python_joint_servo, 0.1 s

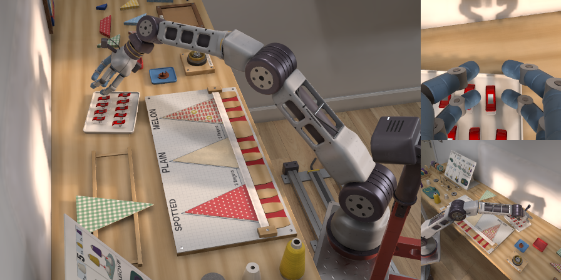R joints 12 43 54 33 50 39, 1155 -75 73, 63 29 -72, 42 -91 0, 23, tips 18 -19 146, 18 20 147, -18 20 146, -18 -20 147. Torso joints 145. Base. Camera 364 1131 1074, 25 -71 -66, -94 -34 1
arm.servo_j([0.214, 0.752, 0.937, 0.576, 0.880, 0.686])
arm.gripper.move(0.023)
arm.move_thumb(0.018, -0.019, 0.146)
arm.move_index(0.018, 0.020, 0.147)
arm.move_middle(-0.018, 0.020, 0.146)
arm.move_ring(-0.018, -0.020, 0.147)
torso.move(0.145)
base.move(0.000, 0.000, 0.000)

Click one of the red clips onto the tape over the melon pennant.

arm.servo_j([0.213, 0.769, 0.842, 0.544, 0.946, 0.738])
arm.gripper.move(0.024)
arm.move_thumb(0.018, -0.020, 0.146)
torso.move(0.122)
